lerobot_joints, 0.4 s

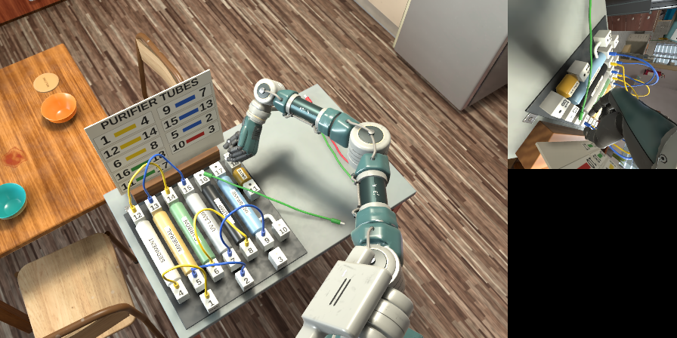R joints 66 68 -72 60 -47 83 8, 562 -409 924, 67 38 -64, -65 71 -27, 12, tips 13 27 124, 17 66 127, 6 44 74, -10 40 66, -21 39 59. Torso joints 690. Base. Camera 132 190 2092, 25 -43 -87, -87 -49 -1
{"j1.pos": 66.2, "j2.pos": 68.4, "j3.pos": -72.4, "j4.pos": 60.2, "j5.pos": -46.8, "j6.pos": 82.8, "j7.pos": 8.3, "grip.pos": 13, "thumb_x.pos": 13.3, "thumb_y.pos": 27.5, "thumb_z.pos": 123.7, "index_x.pos": 16.6, "index_y.pos": 65.6, "index_z.pos": 126.5, "middle_x.pos": 6.4, "middle_y.pos": 43.6, "middle_z.pos": 74.2, "ring_x.pos": -9.9, "ring_y.pos": 40.4, "ring_z.pos": 65.8, "little_x.pos": -21.3, "little_y.pos": 39.4, "little_z.pos": 59.4, "t1.pos": 689.7, "forward.pos": 0.0, "left.pos": 0.0, "turn_left.pos": 0.0}

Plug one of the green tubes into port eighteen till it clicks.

{"j1.pos": 70.0, "j2.pos": 68.6, "j3.pos": -74.2, "j4.pos": 68.3, "j5.pos": -59.5, "j6.pos": 82.1, "j7.pos": 4.8, "grip.pos": 11, "thumb_x.pos": 14.8, "thumb_y.pos": 29.0, "thumb_z.pos": 124.7, "index_x.pos": 14.7, "index_y.pos": 64.4, "index_z.pos": 125.2, "middle_x.pos": 6.4, "middle_y.pos": 43.6, "middle_z.pos": 74.3, "ring_x.pos": -9.9, "ring_y.pos": 40.4, "ring_z.pos": 65.9, "little_x.pos": -21.1, "little_y.pos": 39.4, "little_z.pos": 59.5, "t1.pos": 689.7, "forward.pos": 0.0, "left.pos": 0.0, "turn_left.pos": 0.0}
